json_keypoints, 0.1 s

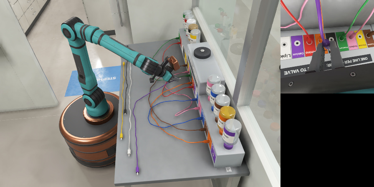R 714 -166 104, 64 34 -68, -46 89 1, 13. Camera 733 -1285 1031, -16 72 -68, 99 12 -11
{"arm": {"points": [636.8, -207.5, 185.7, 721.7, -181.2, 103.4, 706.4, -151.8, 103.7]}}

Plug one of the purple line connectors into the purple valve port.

{"arm": {"points": [671.3, -245.1, 169.1, 758.5, -233.6, 86.9, 753.7, -214.1, 86.9]}}
